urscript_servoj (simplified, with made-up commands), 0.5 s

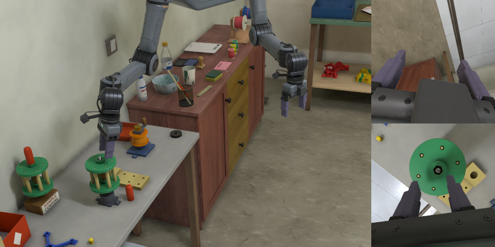R joints -5 14 59 89 -35 -89 -105, 227 -679 231, -8 -24 -97, -99 15 5, 47. L joints 10 -5 -23 84 -2 -95 26, 459 61 215, 0 0 -100, 0 -100 0, 94. Torso joints 664. Base. Camera 1514 -1219 1092, -71 50 -49, 60 79 -7
right: servoj([-0.0957, 0.2494, 1.0268, 1.5469, -0.6043, -1.5484, -1.8358])
right: rq_move(128)
left: servoj([0.1775, -0.0799, -0.3991, 1.4706, -0.0431, -1.6655, 0.4496])
left: rq_move(0)
set_torso([0.664])
set_base([0.000, 0.000, 0.0000])

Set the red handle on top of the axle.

right: servoj([-0.2445, 0.4252, 0.3804, 1.4462, -0.2046, -1.4401, -1.2914])
left: servoj([0.1766, -0.0802, -0.3992, 1.4713, -0.0431, -1.6652, 0.4496])
set_base([0.000, 0.000, 0.0003])
